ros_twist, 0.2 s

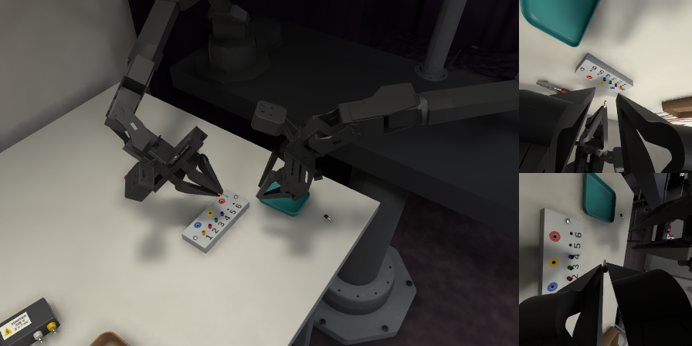R 499 -164 894, -25 73 -63, -36 54 76, 5. L 451 -98 900, 35 -54 -76, 89 45 8, 27. Camera 846 181 1433, -57 -41 -71, -58 82 -1

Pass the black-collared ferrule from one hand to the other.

right_twist: {linear: {x: -0.026, y: 0.009, z: -0.011}, angular: {x: -0.57, y: -0.38, z: 0.01}}
right_gripper: {position: 0.000}
left_twist: {linear: {x: -0.066, y: 0.107, z: -0.052}, angular: {x: 0.43, y: 0.04, z: -0.55}}
left_gripper: {position: 0.027}
